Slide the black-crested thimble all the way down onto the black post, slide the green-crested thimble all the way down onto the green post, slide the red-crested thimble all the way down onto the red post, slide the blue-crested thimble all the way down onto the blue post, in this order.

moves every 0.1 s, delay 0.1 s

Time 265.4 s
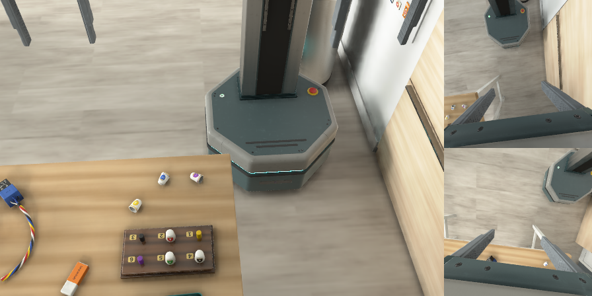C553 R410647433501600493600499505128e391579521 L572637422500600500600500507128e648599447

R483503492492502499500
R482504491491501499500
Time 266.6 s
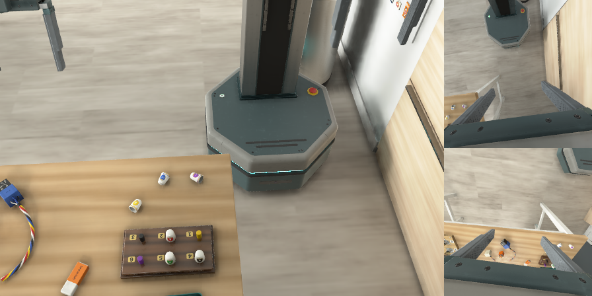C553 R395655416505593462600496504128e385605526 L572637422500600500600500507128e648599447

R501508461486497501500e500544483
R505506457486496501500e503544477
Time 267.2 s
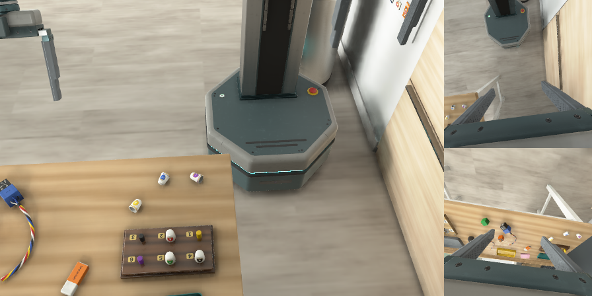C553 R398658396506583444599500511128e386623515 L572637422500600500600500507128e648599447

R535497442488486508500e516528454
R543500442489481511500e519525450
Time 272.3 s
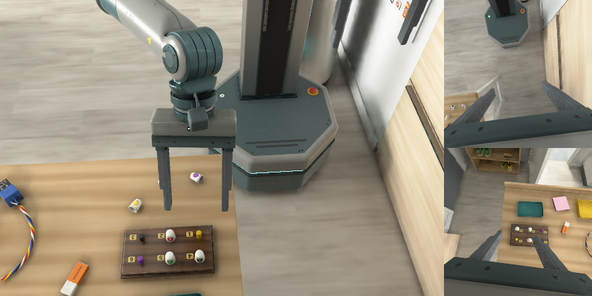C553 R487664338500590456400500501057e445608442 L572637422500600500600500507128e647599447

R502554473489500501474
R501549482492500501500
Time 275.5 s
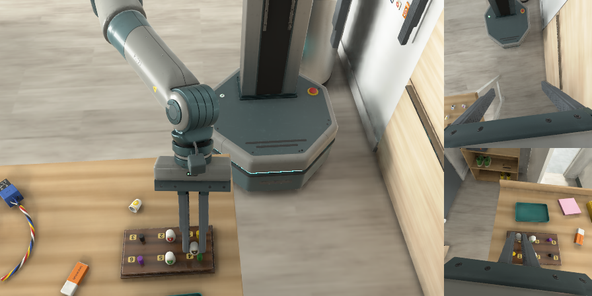C553 R482682332499585447400500501017e440618444 L572637422500600500600500507128e648599447

R443499521
R447501519
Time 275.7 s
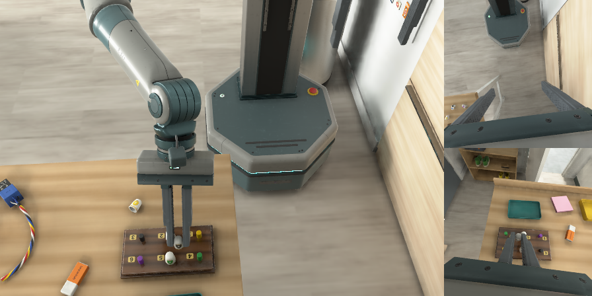C553 R473682335499584447400500501017e433618448 L572637422500600500600500507128e648599447

R458503516
R470505512
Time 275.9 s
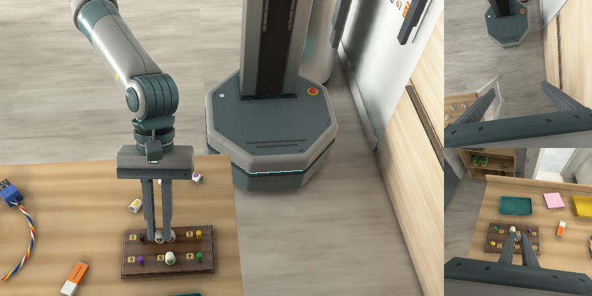C553 R465682338499584447400500501017e428618452 L572637422500600500600500507128e648599447

R483504508
R492502504
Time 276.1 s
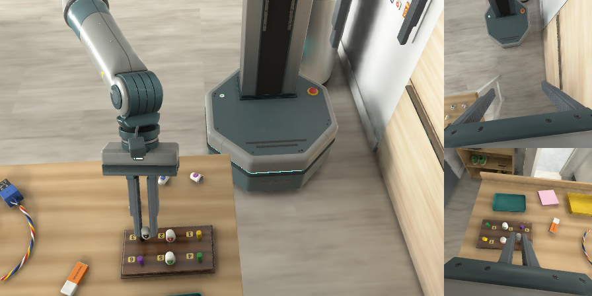C553 R460683339499585447400500501017e425619453 L572637422500600500600500507128e648599447

hold
hold
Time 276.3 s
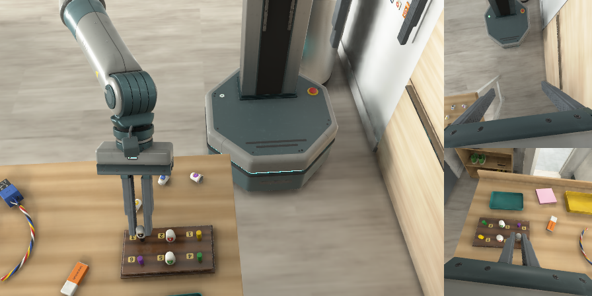C553 R459684340499585447400500501017e425619454 L572637422500600500600500507128e648599447

hold
hold
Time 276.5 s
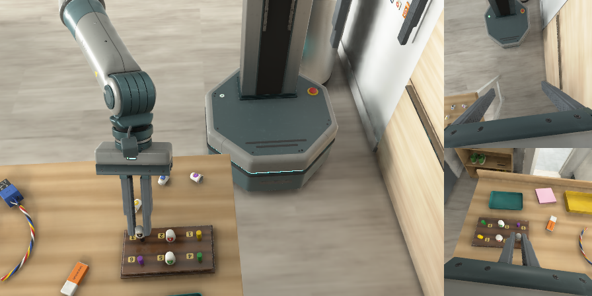C553 R459684340499585447400500501017e425619454 L572637422500600500600500507128e648599447

R500501502
R500504502499500500500
R500507502
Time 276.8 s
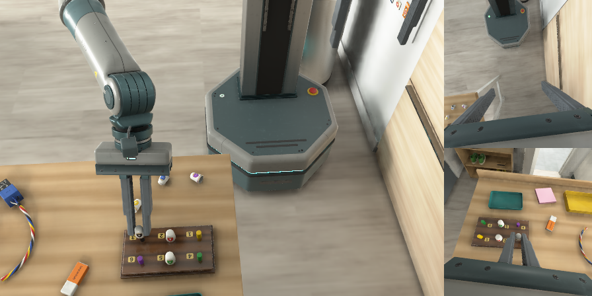C553 R459684340499585447400500501017e425619454 L572637422500600500600500507128e648599447

R501508501
R501510501
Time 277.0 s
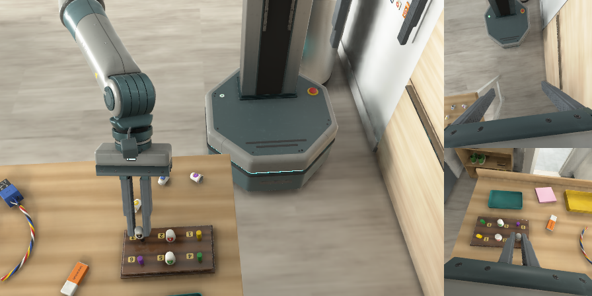C553 R459686340499584446400500501017e425620454 L572637422500600500600500507128e648599447

R501510501
R501510501
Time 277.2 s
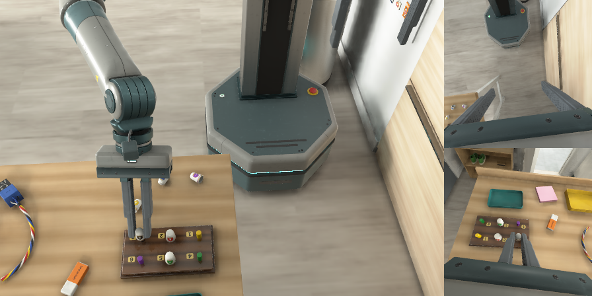C553 R459688340499584446400500501017e425621454 L572637422500600500600500507128e648599447

R501508501
R501506501
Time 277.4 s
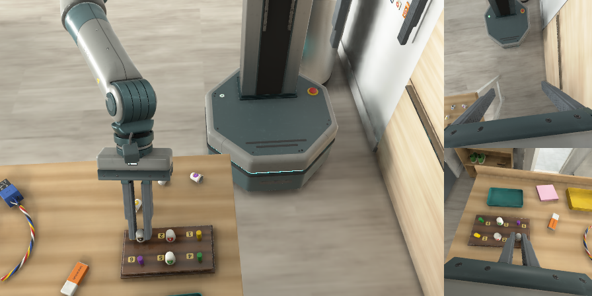C553 R459689340499584446400500501017e425622454 L572637422500600500600500507128e648599447

R501504501499500501514
hold
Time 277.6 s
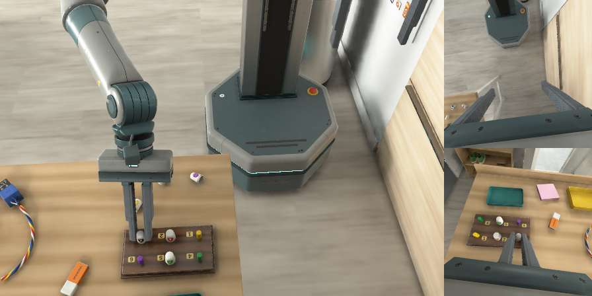C553 R459690340499584446400500501022e425622454 L572637422500600500600500507128e648599447

hold
R501499502500500500500
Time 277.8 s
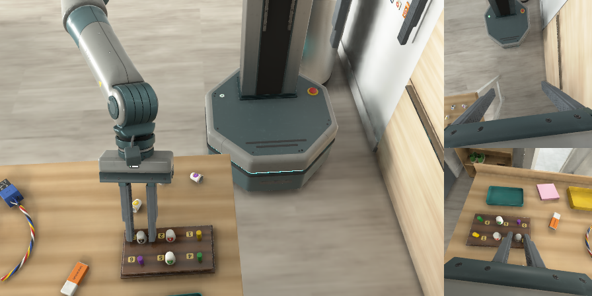C553 R459691340499584446400500501031e425623454 L572637422500600500600500507128e648599447

hold
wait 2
R501489501
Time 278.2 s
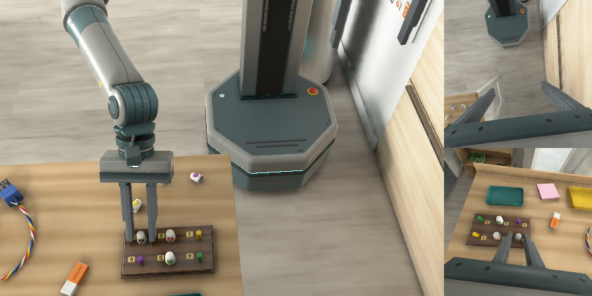C553 R459691340499584446400500501031e425623454 L572637422500600500600500507128e648599447

R502479500
R507469496500501500500
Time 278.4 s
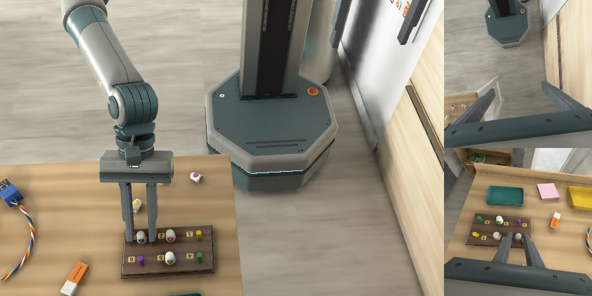C553 R459690340499584446400500501031e425622454 L572637422500600500600500507128e648599447

R516466491500502500500
R530474481501504500500
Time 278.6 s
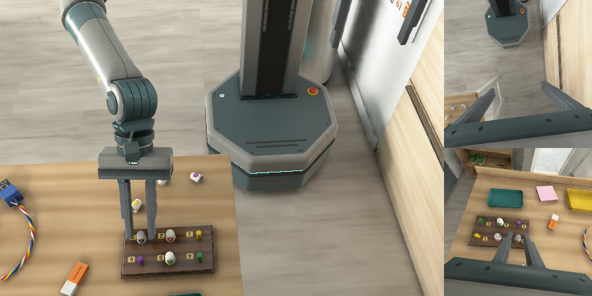C553 R460685339499584446400500502031e426620453 L572637422500600500600500507128e648599447

R540484473501505500500e549491466
R540497473501505500500
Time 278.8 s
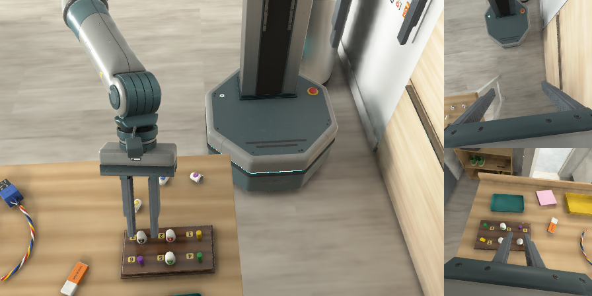C553 R464681336498584446400500504031e432618449 L572637422500600500600500507128e648599447

R532503478501505500500
R519505488
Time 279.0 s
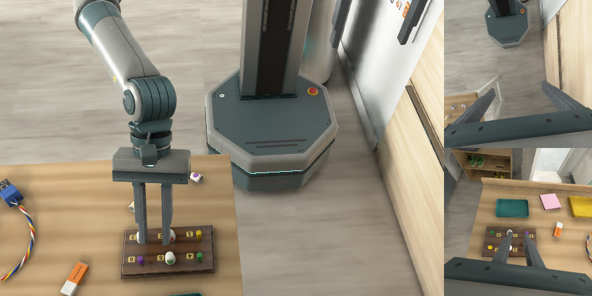C553 R470681332497585447400500506031e439618445 L572637422500600500600500507128e647599447

hold
hold
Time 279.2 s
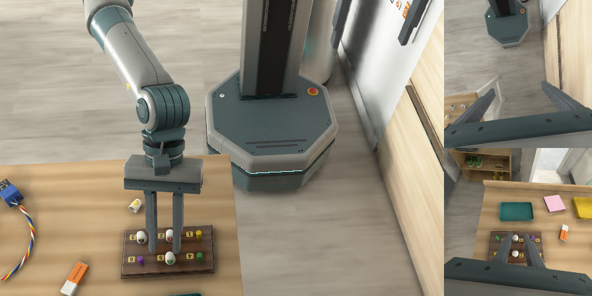C553 R473682330496585448400500508031e441618443 L572637422500600500600500507128e647599447

hold
hold
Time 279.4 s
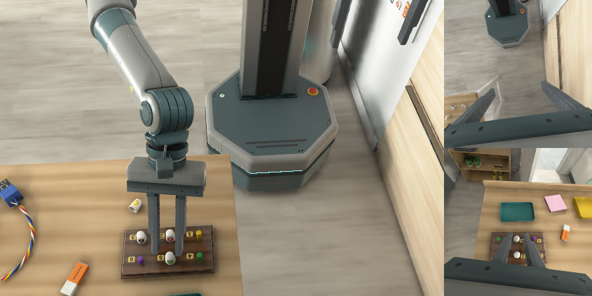C553 R473682329496585448400500509031e442618443 L572637422500600500600500507128e647599447

hold
hold
R502498501
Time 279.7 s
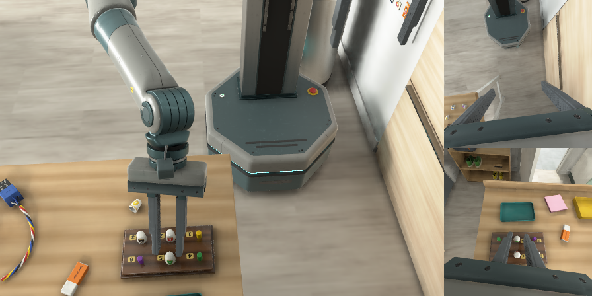C553 R473683329496585448400500509031e442618443 L572637422500600500600500507128e647599447

hold
hold
hold
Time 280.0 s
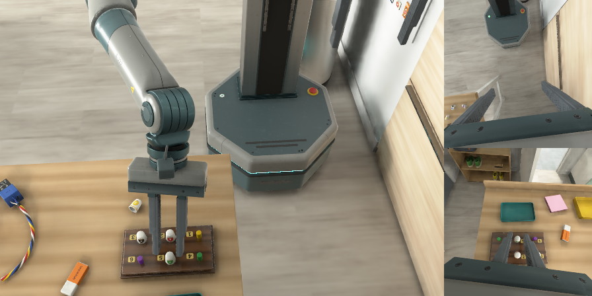C553 R474682329496585448400500509031e442618443 L572637422500600500600500507128e647599447

hold
R501504502
R501510502
R501517502
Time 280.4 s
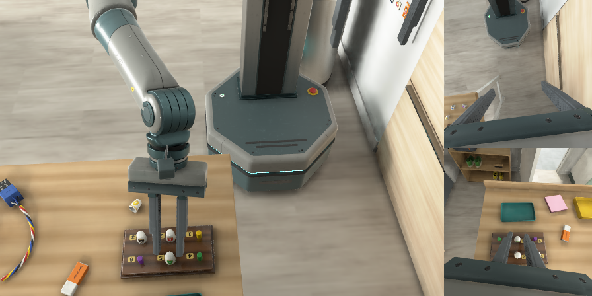C553 R474683329496585448400500509031e442619443 L572637422500600500600500507128e647599447

R501519501
R501517501
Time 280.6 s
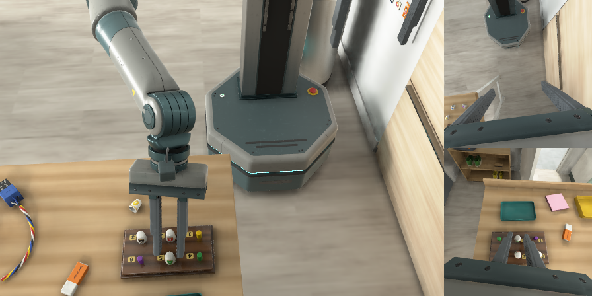C553 R474686329496585448400500509031e442620443 L572637422500600500600500507128e647599447

R500513501
R500508502
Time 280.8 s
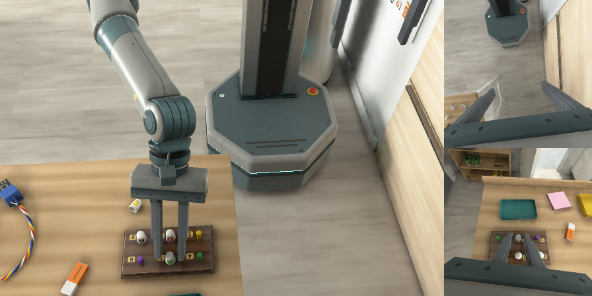C553 R474689329496585448400500509031e443622443 L572637422500600500600500507128e647599447

hold
hold
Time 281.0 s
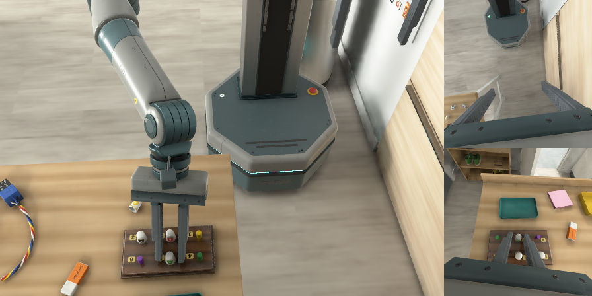C553 R474690329496585448400500509031e443622443 L572637422500600500600500507128e647599447

R501499501499500500469
hold
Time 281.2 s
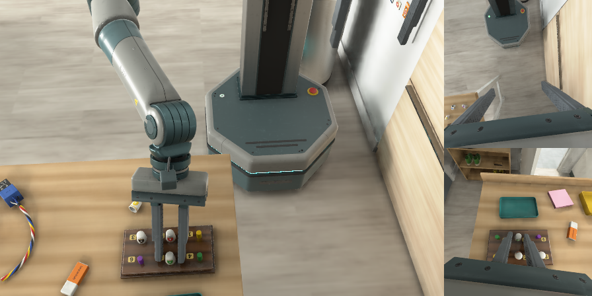C553 R474691329496585448400500509031e443623443 L572637422500600500600500507128e647599447

hold
hold
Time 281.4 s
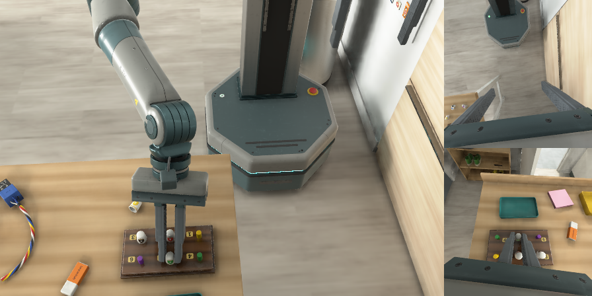C553 R474691329496585447400500509017e442623443 L572637422500600500600500507128e647599447

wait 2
R501492501
R501485501
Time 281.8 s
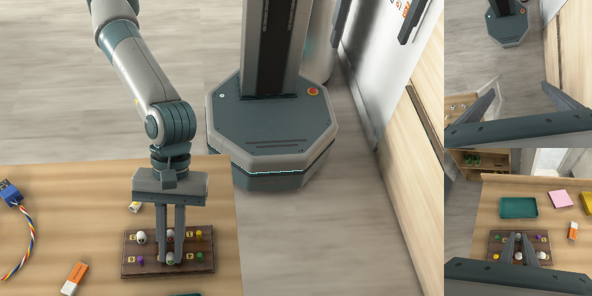C553 R474690329496585447400500509017e442623443 L572637422500600500600500507128e647599447

R501476501
R502472502
